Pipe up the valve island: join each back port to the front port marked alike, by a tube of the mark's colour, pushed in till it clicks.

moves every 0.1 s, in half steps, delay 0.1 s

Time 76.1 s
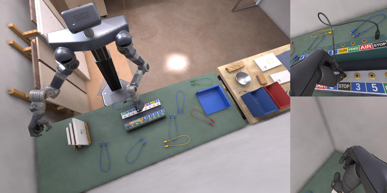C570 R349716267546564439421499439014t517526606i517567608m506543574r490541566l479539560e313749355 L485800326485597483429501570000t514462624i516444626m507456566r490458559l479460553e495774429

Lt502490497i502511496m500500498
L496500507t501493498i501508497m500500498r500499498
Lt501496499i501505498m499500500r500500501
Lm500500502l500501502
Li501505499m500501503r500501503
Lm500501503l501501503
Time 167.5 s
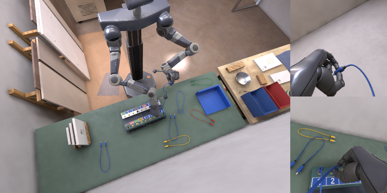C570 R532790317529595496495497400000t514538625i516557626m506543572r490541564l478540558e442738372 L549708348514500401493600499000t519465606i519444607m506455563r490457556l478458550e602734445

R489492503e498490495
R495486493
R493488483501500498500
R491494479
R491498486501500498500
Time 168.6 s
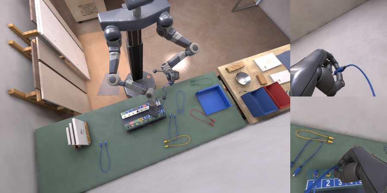C570 R530788314531595497495498400000t514538625i516557626m506543572r490541564l478540558e440737371 L549708348514500401493600499000t519465606i519444607m506455563r490457556l478458550e602734445

hold
hold
hold
R503500504
R507502504
R512504502
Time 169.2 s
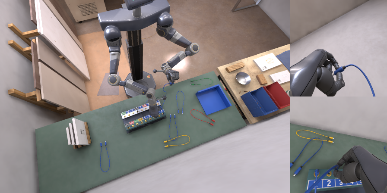C570 R531788315530595497495498400000t514538625i516557626m506543572r490541564l478540558e441737371 L549708348514500401493600499000t519465606i519444607m506455563r490457556l478458550e602734445

R516506504
R510506503
R504504502
R499502502
hold
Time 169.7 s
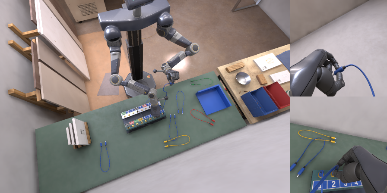C570 R534790315531595497495498400000t514538625i516557626m506543572r490541564l478540558e444737371 L549708348514500401493600499000t519465606i519444607m506455563r490457556l478458550e602734445

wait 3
L490500506
L479500509
L465504515
L453510520
L449514523
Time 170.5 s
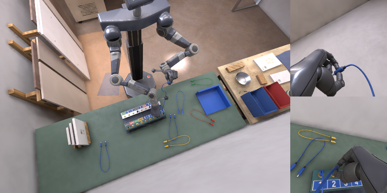C570 R534790315530595497495498400000t514538625i516557626m506543572r490541564l478540558e444737371 L544709351514500401493600499000t519465606i519444607m506455563r490457556l478458550e599737443

L453518520
R497500501 L465516515
L479512509e495504497
L491506504e500496500
hold
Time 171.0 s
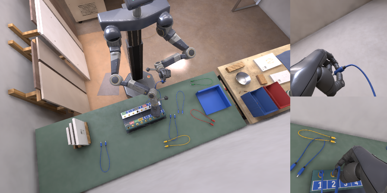C570 R534790315531595497495498400000t514538625i516557626m506543572r490541564l478540558e444737371 L535712354514500401493600499000t519465606i519444607m506455563r490457556l478458550e596741440

hold
hold
hold
hold
R495500502
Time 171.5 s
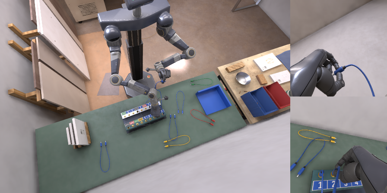C570 R534790315530595497495498400000t514538625i516557626m506543572r490541564l478540558e444737371 L535713354514500401493600499000t519465606i519444607m506455563r490457556l478458550e596741440

hold
R496502500
R496506500
R497508501501500503500
R499510502499500506500
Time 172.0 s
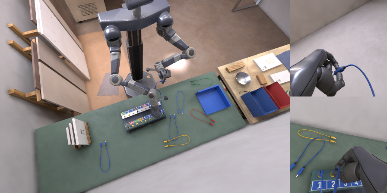C570 R534791315530595497495498400000t514538625i516557626m506543572r490541564l478540558e445738372 L535713354514500401493600499000t519465606i519444607m506455563r490457556l478458550e596741440

R501516503499500511500
R501520503501500512500
R498522504502500510500
hold
R495514502
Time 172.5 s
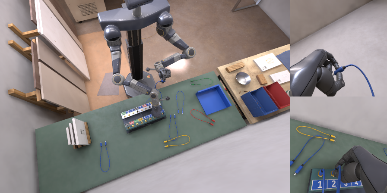C570 R535792315523597496496497400000t515538625i516557626m506543572r490541564l478540558e449736372 L535712355514499401493600499000t519465606i519444607m506455563r490457556l478458550e596741440

R495504502
R495504502
R495504502
hold
hold
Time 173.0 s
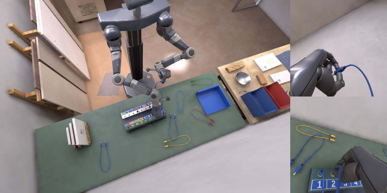C570 R534792315522597497496498400000t515538625i516557626m506543572r490541564l478540558e449736372 L535713354514500401493600499000t519465606i519444607m506455563r490457556l478458550e596741440

Rt500502499i501497499
Rt500501500i500499500
Rt500499500i500501500
Rt500498500i499502500
Rt500496500i499504500
Rt500495500i499505500
Rt500491500i499509499m500500501r500500501
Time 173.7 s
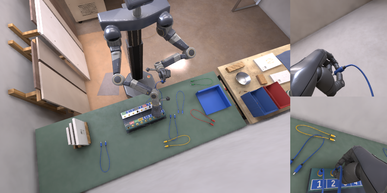C570 R534793315522597497496498400002t515535625i515560626m506543572r490541564l478540558e449736372 L535713354514500401493600499000t519465606i519444607m506455563r490457556l478458550e596741440

Rt500493500i499507499l500500501
Rt500497500i500504500m500500501
Ri500500501m500500501
Ri500499500l501499501
Rr500499501
Ri500499499
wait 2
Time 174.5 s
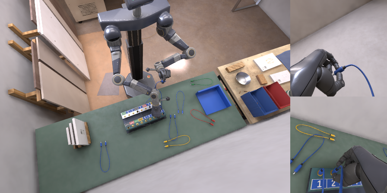C570 R534793315522597497496498400010t515529625i515565625m506543574r490540566l479539560e449736372 L535713354514500401493600499000t519465606i519444607m506455563r490457556l478458550e596741440

hold
R496498503502500501500
R496498503503500504500
R497498501503500506500
R497498501503500506500
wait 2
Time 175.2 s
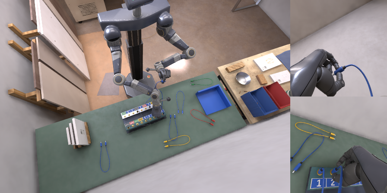C570 R534793315518598499496500400010t515529625i515565625m506543574r490540566l479539560e451735371 L535713354514500401493600499000t519465606i519444607m506455563r490457556l478458550e596741440

L495500502
hold
hold
hold
R497496501t500506500i500496500
R497494501
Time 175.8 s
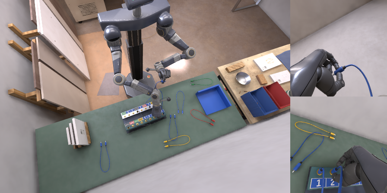C570 R534792315518598500495500400010t515529625i515565625m506543574r490540566l479539560e451735371 L535713354514500401493600499000t519465606i519444607m506455563r490457556l478458550e596741440

Rt500506500i500496500
Rt500505500i500496500
Rt500504500i500496500
Ri500496500
Rt500504499i500497499l500500499
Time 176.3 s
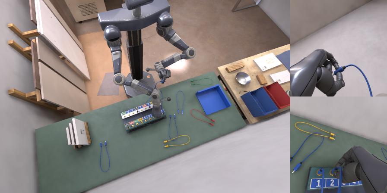C570 R534792315518598499495500400000t515537625i516558626m506543574r490540566l479539560e451735371 L535713354514500401493600499000t519465606i519444607m506455563r490457556l478458550e596741440

Rt501508497i501493497m500500498r500501498l500501498
Rt501513495i502489496m500500497r500500497l501500497
Ri502489496r500500497l501500497
Rt501512496i502489496m500500497r500500497l501500497
Rm500500497r500500497
Rm500500497r500500497l500500498
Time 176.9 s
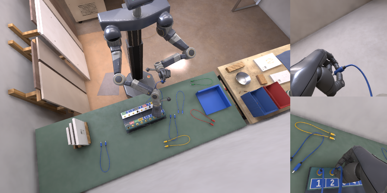C570 R534792315518598500495500400000t515539624i516557625m506544570r490540562l479539556e451735371 L535713354514500401493600499000t519465606i519444607m506455563r490457556l478458550e596741440

Rm500500497r500500497l500500498
hold
R496502503499500502500m500500497r500501497l500501498
R496506503498500504500
R498512504m500500497l500501498e513494500 Lt500485492
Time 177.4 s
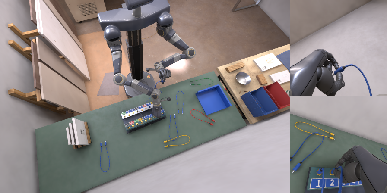C570 R534792315517599499495500400000t515539624i516557625m506544566r491540558l479540553e451735371 L535713354514500401493600499000t519465606i519444607m506455563r490457556l478458550e596741440

R498520504501500503500m500500497r499501498
R495524504
R495528504
R494530503m500501499r500502499l500501499
R494528503
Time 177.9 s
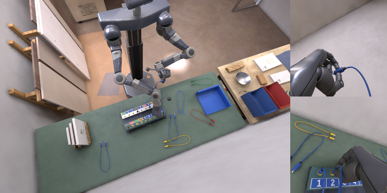C570 R534793315516599498496498400000t515540624i516557625m506544563r490542556l478541551e453734371 L535712355514499401493600498000t516465606i519444607m506455563r490457556l478458550e596741440

Rt501507498i501493498m500501500l500501500
Rt500505498i500495498m500500502r500500502l501500502
Rm500499503r500499503
R491532504
R490536506i501494499m500499503r500499502l500499502
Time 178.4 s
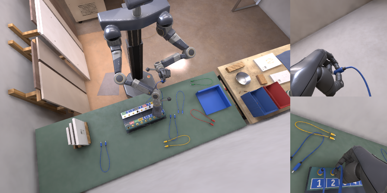C570 R534793315516599498496498400000t515540623i516558624m507544565r490542558l479541553e453734371 L535713355514500401493600499000t516465606i519444607m506455563r490457556l478458550e596741440

R490542506
R492544507
R494532506
R494518503
R495506502 Lt504485492
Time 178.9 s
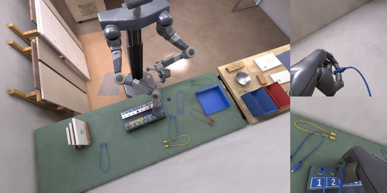C570 R534794315516599498496498400000t516539623i516558625m507544567r490541560l478540554e453735372 L535713355514500401493600499000t516465606i519444607m506455563r490457556l478458550e596741440

R497496501
R496496503
hold
Rt501509498i501492498
R496498503i501491497m500501499r500501499l500500499
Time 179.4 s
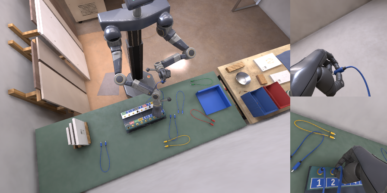C570 R534794315515599499495500400000t515539624i516557625m507544567r490541560l478540554e453735371 L535713354514500401493600499000t517465606i519444607m506455563r490457556l478458550e596741440

Rt501510497i502490496m500501498r500501498l500501498
Rt501512496i502488496
Rt501510496i502490496m500500499 L500506504501500503500
Rt500501499i500498499m500499503r500499503l501500502 L507516508502500505500
Rt500491500i499507500m500500505r500497504l501497504 L519532515503498511500
Rt499487500i498510500m500498505r500498507l501498506 L533554522507498522500
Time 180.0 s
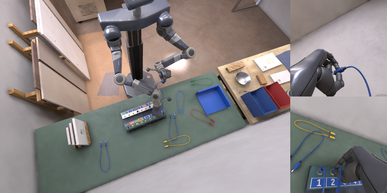C570 R534794315515599499495500400000t516537624i516558625m507544568r490541560l479540554e453735371 L538717356515502401489599500000t517465606i519444607m506455563r490457556l478458550e596743443

Rt499487500i498511500m500498504 L544578528512496533500e506538557
Rt499493500i499506500m500499504 L548594528516494542500e498544563
R495496502t500498500i500502500r500500502l500500502 L547604527518494548500e492546566
R487490502i500499500r500500501 L541612524518494551500e489542562
R478476504499500497500m499501501 L534616518518494551500
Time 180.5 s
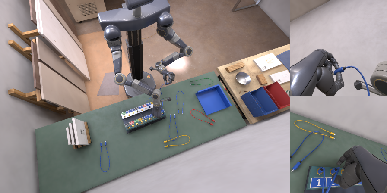C570 R533792315515599499495500400014t515526624i515568625m507543573r490540566l479539559e451734371 L551744363514522403450586512000t517465606i519444607m506455563r490457556l478458550e594755459

R465458506501498494500 L525616513518494548500
R454438514505496487500e433484489 L517610511515496544500
R451422528509492475500 L511600508514496537500
R461416547511488463500 L506578506511498526500
R480422571514484453500 L501552503508498515500
